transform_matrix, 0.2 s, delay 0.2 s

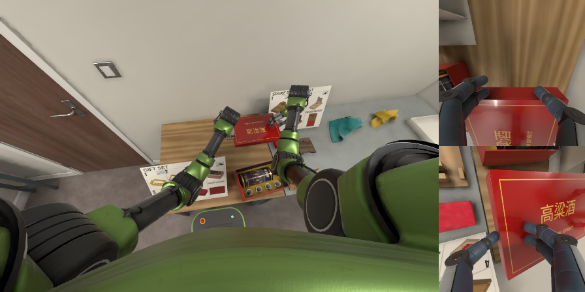R 589 -413 1007, -1 42 -91, -1 91 42, 40, tips 0 -29 145, 12 28 146, -12 28 147. L 585 -140 995, 0 -10 -100, 99 -10 1, 76, tips 0 47 145, 12 -47 147, -12 -45 147. Base. Camera 112 -12 1727, 46 -6 -88, -13 -99 0
right matrix: -1.000 -0.013 -0.012 0.589 -0.017 0.908 0.419 -0.413 0.005 0.419 -0.908 1.007; gripper: 0.040; thumb: 0.000 -0.029 0.145; index: 0.012 0.028 0.146; middle: -0.012 0.028 0.147
left matrix: 0.101 0.995 -0.001 0.585 0.990 -0.101 -0.097 -0.140 -0.096 0.008 -0.995 0.995; gripper: 0.076; thumb: 0.000 0.047 0.145; index: 0.012 -0.047 0.147; middle: -0.012 -0.045 0.147
base: 0.000 0.000 0.000

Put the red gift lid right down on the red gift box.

right matrix: -1.000 -0.018 -0.007 0.582 -0.019 0.905 0.425 -0.410 -0.002 0.425 -0.905 1.011; gripper: 0.025; thumb: 0.000 -0.020 0.144; middle: -0.012 0.028 0.146
left matrix: 0.110 0.994 0.004 0.577 0.989 -0.109 -0.101 -0.143 -0.100 0.015 -0.995 1.000; gripper: 0.079; thumb: 0.000 0.049 0.145; index: 0.012 -0.048 0.147; middle: -0.012 -0.047 0.147
base: -0.094 0.007 -0.034
